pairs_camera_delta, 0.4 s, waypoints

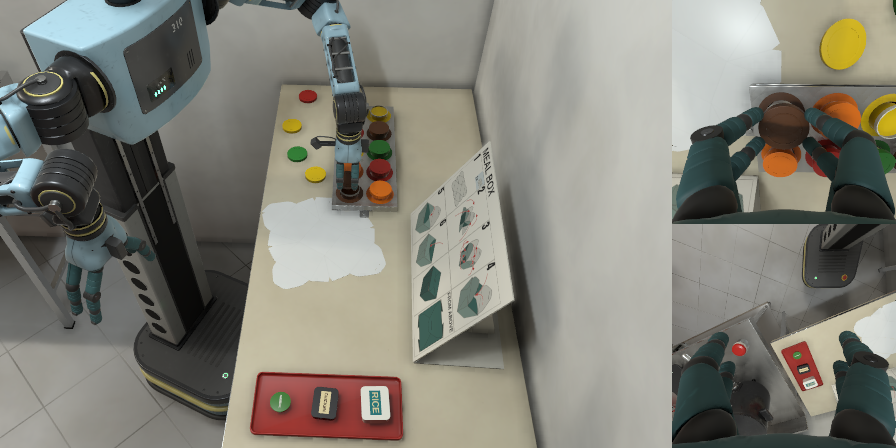R -353 89 919, 0 65 76, 44 -69 58, 112, tips 19 -66 131, 19 66 131, -19 66 131, -19 -66 131. L 30 -121 1485, 0 65 76, 4 -76 65, 42, tips 19 29 131, 19 -29 131, -19 -30 131, -19 30 131. Base. Camera 1134, 0 -64 -76

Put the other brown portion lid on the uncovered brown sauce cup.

R: position x=+0 y=+0 z=+0 | L: position x=+17 y=+6 z=-2 rotation rx=-0.1 ry=+0.3 rz=-0.3 grip=-15 thumb thumb_x=+0 thumb_y=-3 thumb_z=-1 index index_x=+0 index_y=+5 index_z=-1 middle middle_x=+0 middle_y=+7 middle_z=-1 ring ring_x=+0 ring_y=-6 ring_z=-1 | base forward=+0 left=+0 turn_left=+0.0
